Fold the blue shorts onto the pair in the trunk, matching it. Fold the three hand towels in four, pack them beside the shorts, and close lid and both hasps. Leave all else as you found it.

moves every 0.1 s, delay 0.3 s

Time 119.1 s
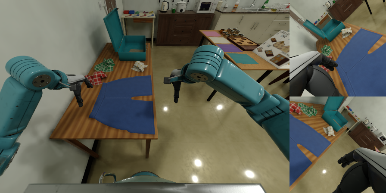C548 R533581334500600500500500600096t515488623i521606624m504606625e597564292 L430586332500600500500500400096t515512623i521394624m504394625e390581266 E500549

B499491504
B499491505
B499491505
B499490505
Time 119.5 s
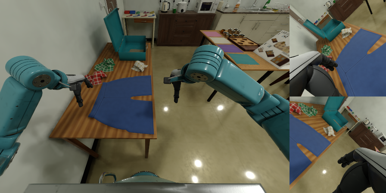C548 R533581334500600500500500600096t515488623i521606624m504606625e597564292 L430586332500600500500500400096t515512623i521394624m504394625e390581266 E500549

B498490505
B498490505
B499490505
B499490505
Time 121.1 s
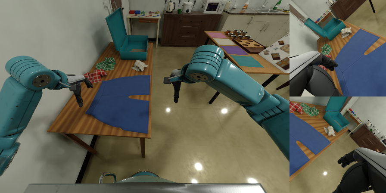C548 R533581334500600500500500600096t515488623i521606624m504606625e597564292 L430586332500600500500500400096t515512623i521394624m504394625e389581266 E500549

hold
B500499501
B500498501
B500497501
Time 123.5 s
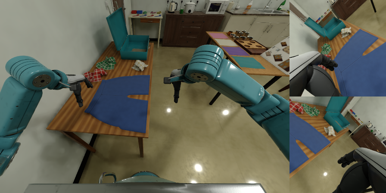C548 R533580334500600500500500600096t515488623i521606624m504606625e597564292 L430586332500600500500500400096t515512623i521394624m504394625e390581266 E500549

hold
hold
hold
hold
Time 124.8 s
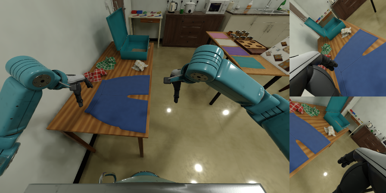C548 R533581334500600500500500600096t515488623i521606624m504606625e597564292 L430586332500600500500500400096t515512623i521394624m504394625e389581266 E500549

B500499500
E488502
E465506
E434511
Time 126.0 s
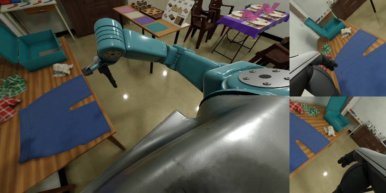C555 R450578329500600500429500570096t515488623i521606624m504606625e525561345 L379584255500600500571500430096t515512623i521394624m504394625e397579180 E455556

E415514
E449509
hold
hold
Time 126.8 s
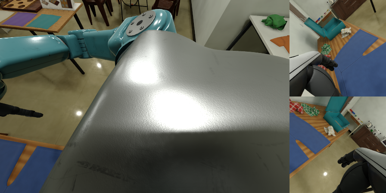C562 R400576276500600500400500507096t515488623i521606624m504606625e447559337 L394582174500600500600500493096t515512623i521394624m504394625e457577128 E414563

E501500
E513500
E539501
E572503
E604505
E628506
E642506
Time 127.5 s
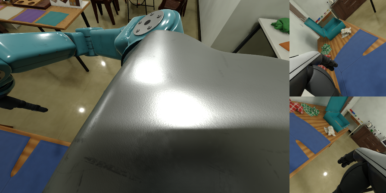C562 R404576285500600500401500516096t515488623i521606624m504606625e456559342 L389582184500600500599500484096t515512623i521394624m504394625e448577133 E419563

E644506
E634506
E612505
E581504
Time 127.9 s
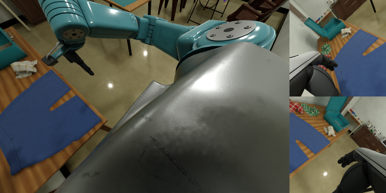C563 R443576328500600500424500565096t515488623i521606624m504606625e517559350 L378582249500600500576500435096t515512623i521394624m504394625e402577175 E451565

hold
hold
hold
hold
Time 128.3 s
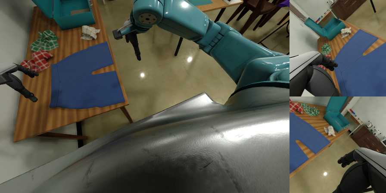C565 R491576344500600500462500592096t515488623i521606624m504606625e566559330 L397581303500600500539500408096t515512623i521394624m504394625e385576227 E477566

hold
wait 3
B499502493
B498504483
B497506471
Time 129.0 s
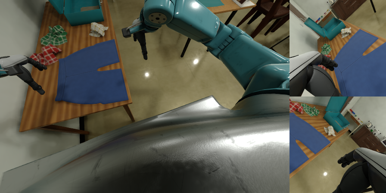C565 R495576344500600500465500594096t515488623i521606624m504606625e570559327 L400581308500600500535500406096t515512623i521394624m504394625e384576231 E480566

B497509461
B496511451
B495513443
B495514436
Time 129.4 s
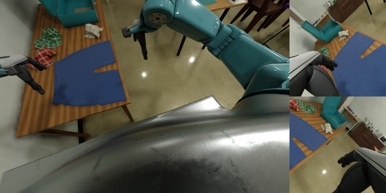C565 R495576344500600500465500594096t515488623i521606624m504606625e569559329 L400581308500600500535500406096t515512623i521394624m504394625e385576230 E480566

B495515430
B494516426
B494517423
B494518421
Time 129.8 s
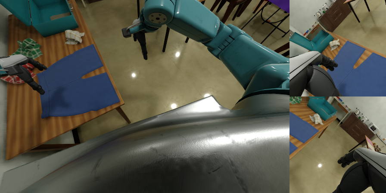C565 R495576344500600500465500594096t515488623i521606624m504606625e568559330 L400581308500600500535500406096t515512623i521394624m504394625e385576229 E480566

B494518421
B494517424
B495516427
B495515432
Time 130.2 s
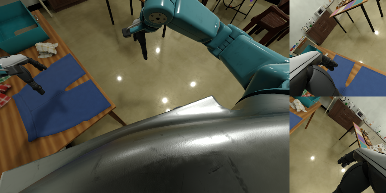C565 R495576344500600500465500594096t515488623i521606624m504606625e568559330 L400581308500600500535500406096t515512623i521394624m504394625e385576229 E480566

B495514438
B495512446
B496510454
B497508464
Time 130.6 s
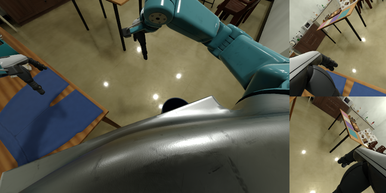C565 R495576344500600500465500594096t515488623i521606624m504606625e568559329 L400581308500600500535500406096t515512623i521394624m504394625e385576229 E480566

B498505475
B499503486
hold
hold
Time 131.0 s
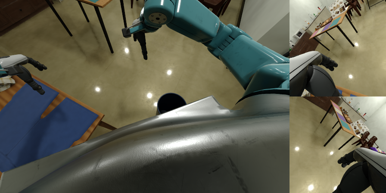C565 R495576344500600500465500594096t515488623i521606624m504606625e569559328 L400581308500600500535500406096t515512623i521394624m504394625e384576231 E480566

hold
hold
hold
E489494
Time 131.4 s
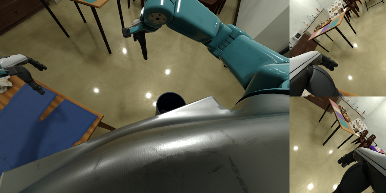C565 R495576344500600500465500594096t515488623i521606624m504606625e570559327 L400581308500600500535500406096t515512623i521394624m504394625e384576232 E480566

E464481
E432464
E399447
E374434
E359426
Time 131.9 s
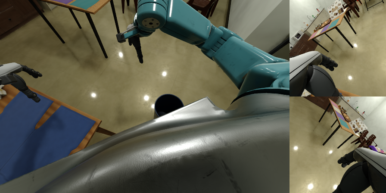C562 R487576343500600500458500591096t515488623i521606624m504606625e563559332 L394582299500600500542500409096t515512623i521394624m504394625e385577221 E475563

E356424
E364429
E385440
E415456
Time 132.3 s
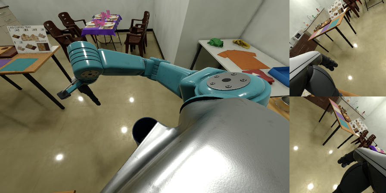C546 R434581316500600500417500556096t515488623i521606624m504606625e505564345 L377587231500600500583500444096t515512623i521394624m504394625e409582160 E444547

E451474
hold
hold
hold
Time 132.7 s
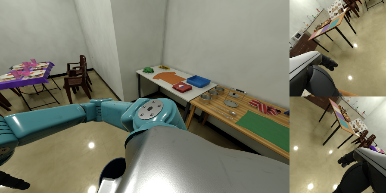C532 R402586273500600500401500512096t515488623i521606624m504606625e451569331 L391592171500600500599500488096t515512623i521394624m504394625e452587122 E417533

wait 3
E502501
E516506
E540515
E571526
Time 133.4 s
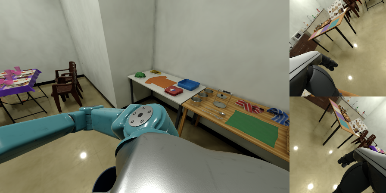C530 R400587268500600500400500507096t515488623i521606624m504606625e446570329 L394592165500600500600500493096t515512623i521394624m504394625e457587120 E414531

E602538
E628547
E647554
E657557
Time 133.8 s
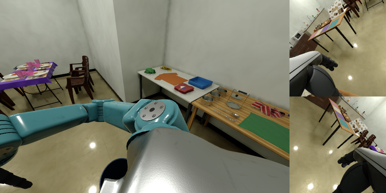C533 R407586282500600500402500521096t515488623i521606624m504606625e461569336 L386591181500600500598500479096t515512623i521394624m504394625e443586128 E422534

E658558
E650555
E633549
E609540
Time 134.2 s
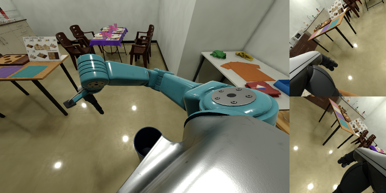C546 R453581328500600500431500572096t515488623i521606624m504606625e528564342 L380587256500600500569500428096t515512623i521394624m504394625e396582180 E456547

E578529
E545517
hold
hold
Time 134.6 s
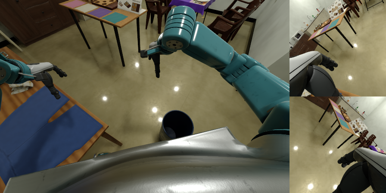C559 R516577341500600500484500599096t515488623i521606624m504606625e586560310 L415583324500600500516500401096t515512623i521394624m504394625e385578252 E491560

hold
hold
hold
hold
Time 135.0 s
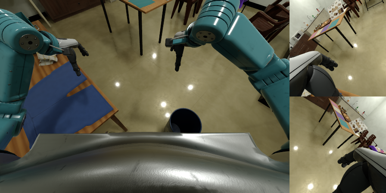C562 R533576338500600500500500600096t515488623i521606624m504606625e597559297 L430582337500600500500500400096t515512623i521394624m504394625e389577270 E500563

hold
B500500497
B500500491
B500500484
B499499478
B499499472
B499499466
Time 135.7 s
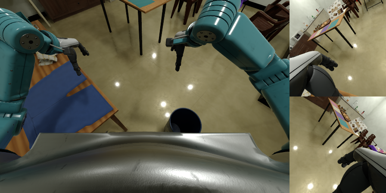C562 R533576338500600500500500600096t515488623i521606624m504606625e597559296 L430582337500600500500500400096t515512623i521394624m504394625e390577271 E500563

B499499460
B499499454
B499499449
B498499445
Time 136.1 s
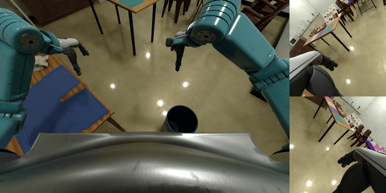C562 R533576338500600500500500600096t515488623i521606624m504606625e597559297 L430582337500600500500500400096t515512623i521394624m504394625e389577271 E500563

B498499440
B498499436
B499499432
B498498428
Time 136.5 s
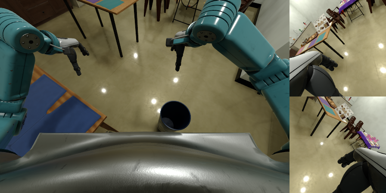C562 R533576338500600500500500600096t515488623i521606624m504606625e597559296 L430582337500600500500500400096t515512623i521394624m504394625e390577271 E500563

B498498424
B498498422
B498499420
B498498418
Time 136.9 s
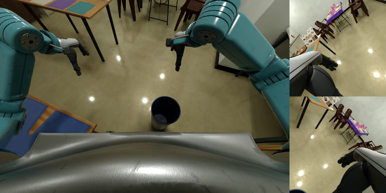C562 R533576338500600500500500600096t515488623i521606624m504606625e597559296 L430582337500600500500500400096t515512623i521394624m504394625e390577271 E500563

B498498416
B498498415
B497499415
B497498415
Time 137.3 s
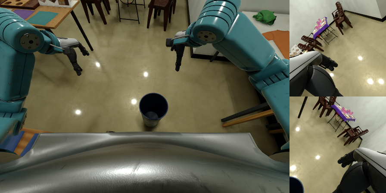C562 R533576338500600500500500600096t515488623i521606624m504606625e597559296 L430582337500600500500500400096t515512623i521394624m504394625e390577271 E500563

B498498416
B498498417
B498499418
B498499419
